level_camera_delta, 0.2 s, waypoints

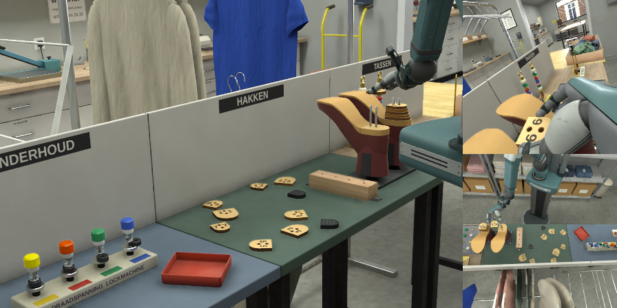R 424 355 1878, -66 50 57, 65 0 76, 28, tips 15 16 125, 15 74 126, 7 43 68. Base. Camera 1440, -1 28 96, 100 4 0

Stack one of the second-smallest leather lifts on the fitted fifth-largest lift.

R573509568500515500486t500505500i501494499m500500500 B500500500
